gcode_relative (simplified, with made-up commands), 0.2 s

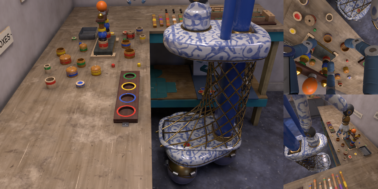R 377 -99 1096, 0 0 -100, -22 98 0, 66, tips 0 -41 147, 35 20 147, -35 20 146. Base. Camera 274 1452 1517, 4 -83 -55, -100 -4 -2

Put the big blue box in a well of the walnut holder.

G91 G1 X0.0 Y0.0 Z0.0 A0.0 B0.0 C0.0 S65.4
M100 (base) 26.1 -1.0 0.9
